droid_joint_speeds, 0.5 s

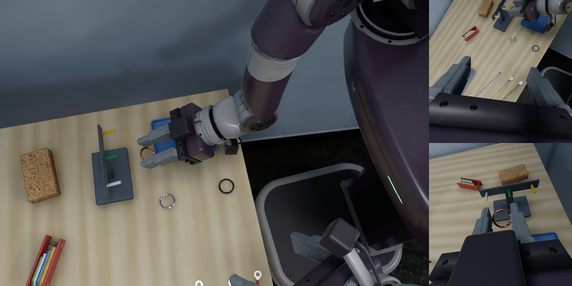R joints -15 16 96 63 19 -57 -2, 487 -134 160, 88 -4 -47, -4 -100 0, 34. L joints 14 -12 32 138 94 36 2, 350 128 360, 48 -49 -73, -88 -32 -36, 94. Torso joints 826. Camera 425 156 887, -8 -36 -93, -97 25 -1

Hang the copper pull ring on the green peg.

[0.14, 0.32, -0.04, -0.31, -0.16, -0.26, 0.00, 0.75, 0.00, 0.00, 0.00, 0.00, 0.00, 0.00, 0.00, 0.00, 0.000]
